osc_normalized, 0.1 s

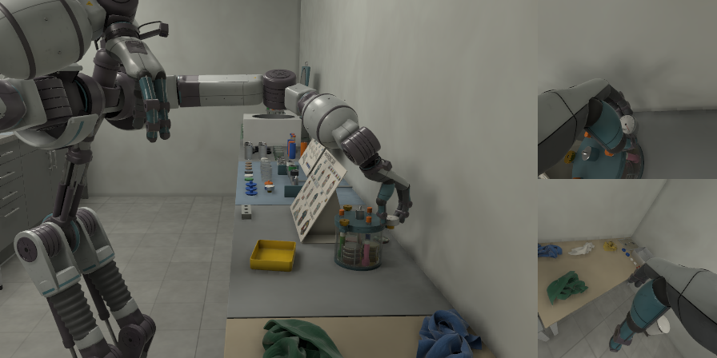R 460 -387 1298, -1 1 -100, 75 -66 -1, 119, tips 21 -14 152, 30 130 154, 6 130 155. L 904 190 981, 2 1 -100, -63 -78 -2, 41, tips 21 -26 153, 33 -86 155, 9 -88 154. Base. Camera 953 -1176 1417, -29 93 -24, 95 30 1

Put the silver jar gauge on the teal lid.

[0.000, 0.000, 0.000, 0.000, 0.000, 0.000, -1.00, 0.000, 0.000, 0.000, 0.000, 0.000, 0.000, 0.000, 0.000, 0.000, -0.086, 0.064, 0.090, -0.002, 0.010, -0.056, 0.55, 0.000, 0.000, 0.000, 0.000, 0.000, 0.000, 0.000, 0.000, 0.000, 0.000, 0.000, 0.000]
